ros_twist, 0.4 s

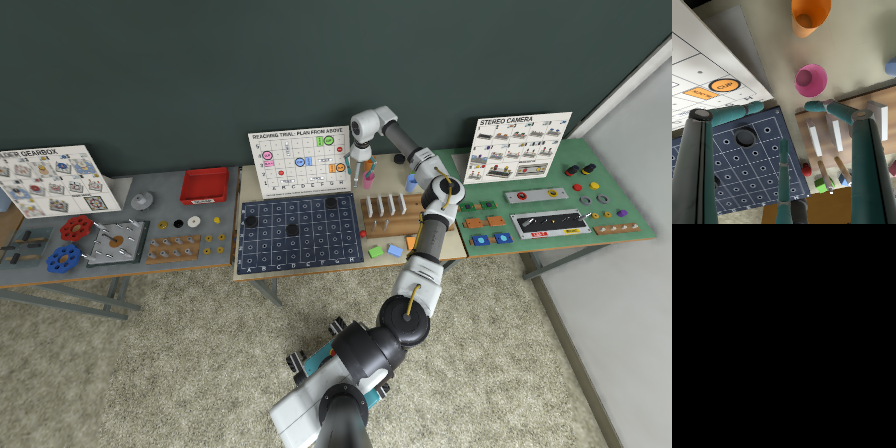R 579 -538 122, 0 1 -100, -98 -21 0, 71, tips 0 -43 199, 36 21 199, -36 21 199. Base. Head -36 62. Camera 65 -49 1030, 38 -27 -89, -59 -81 0

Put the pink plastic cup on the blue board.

twist: {linear: {x: 0.000, y: -0.108, z: -0.021}, angular: {x: 0.02, y: 0.00, z: -0.06}}
gripper: {position: 0.072}
thumb: {thumb_x: 0.000, thumb_y: 0.000, thumb_z: 0.000}
index: {index_x: 0.000, index_y: 0.000, index_z: 0.000}
middle: {middle_x: 0.000, middle_y: 0.000, middle_z: 0.000}
cmd_vel: {linear: {x: 0.000, y: 0.000}, angular: {z: 0.000}}
head: {pan: 0.00, tilt: 0.00}
